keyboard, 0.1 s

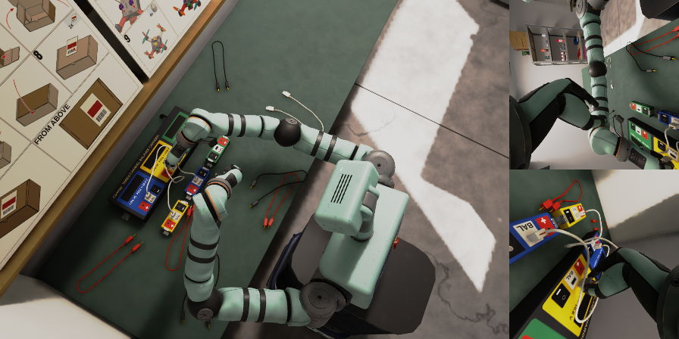R -183 1249 521, -37 91 18, -51 -3 -86, 6, tips 11 25 105, 14 50 106, 5 38 53. L -4 1041 405, -34 76 55, -85 0 -53, 10, tips 12 -24 105, 12 -56 106, 6 -36 62. Base. Camera 1333, 7 93 37, 100 -8 0

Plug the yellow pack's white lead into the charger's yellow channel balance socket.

R> a1 s1 k1 e1 l2 x6 L> x1
